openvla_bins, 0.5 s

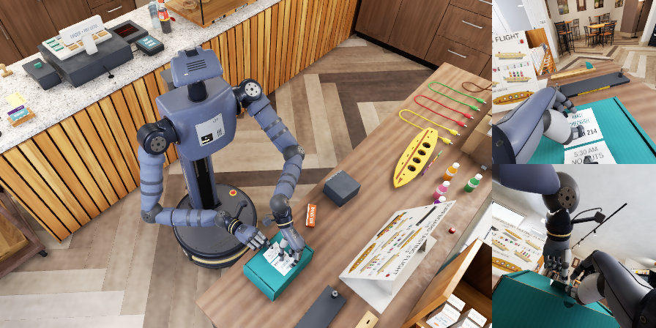R 88 315 1328, 76 65 3, 24 -24 -94, 4, tips 15 33 125, 15 61 125, 6 44 74, -10 40 66, -21 39 60. L 154 365 1300, -21 89 42, -78 -41 48, 16, tips 15 -25 125, 15 -67 126, 7 -44 74, -10 -40 66, -21 -39 60. Base. Camera 1349, -2 -62 -78

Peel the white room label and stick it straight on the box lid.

126 126 129 128 128 128 11 128 128 128 128 128 128 128 128 128 128 128 128 128 128 128 128 128 128 128 128 128 39 129 127 128 128 128 128 128 128 128 128 128 128 128 128 128 128 128 128
